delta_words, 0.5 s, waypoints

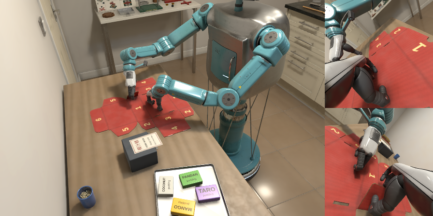R -193 737 1032, -1 99 -12, 2 -12 -99, 32, tips 14 15 107, 16 76 108, 6 46 76. L -83 770 982, -2 100 0, 60 1 -80, 29, tips 16 -17 107, 16 -77 108, 6 -44 75. Base. Camera 769, -4 62 78, 100 6 0

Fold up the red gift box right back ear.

R down 27 near 14 cw 8 tipright 1 close 5t502503499i499500500m500498498 L right 1 down 11 tipright 1 open 3t501501500i499497502m500500500 B500500500
